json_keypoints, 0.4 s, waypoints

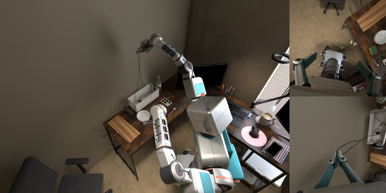R 606 -686 689, 63 -43 -65, -53 36 -76, 2. L 419 -11 425, 0 0 -100, 0 -100 0, 144. Camera 412 604 1462, 9 -69 -72, -100 -7 -6
{"right": {"points": [530.6, -634.0, 766.6, 611.7, -690.1, 697.4, 600.2, -682.2, 680.9]}, "left": {"points": [418.7, -10.6, 544.9, 419.1, -92.6, 424.9, 418.9, 71.4, 424.9]}}

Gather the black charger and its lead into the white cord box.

{"right": {"points": [469.9, -748.4, 780.4, 544.0, -821.2, 719.3, 535.6, -813.0, 702.8]}}
